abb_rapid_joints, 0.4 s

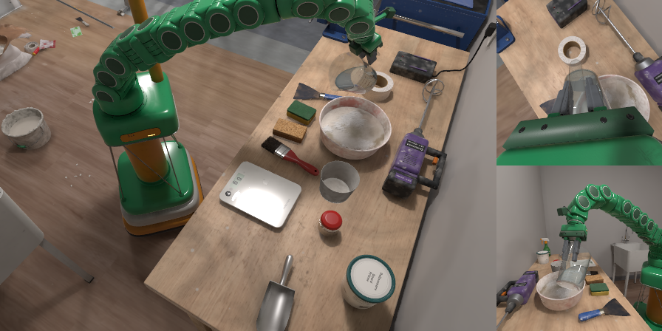R joints -60 20 -2 3 23 29 137, 348 833 248, -16 48 -86, 94 33 1, 26. Camera 1123 212 938, -55 16 -82, 27 96 0
MoveAbsJ [-60.0,20.0,-1.6,3.0,23.1,28.6,136.6], vmax, fine, tool0;
g_MoveTo 26.4;

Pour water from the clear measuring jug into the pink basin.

MoveAbsJ [-60.5,21.8,0.7,1.7,29.6,27.0,132.2], vmax, fine, tool0;
g_MoveTo 0.0;
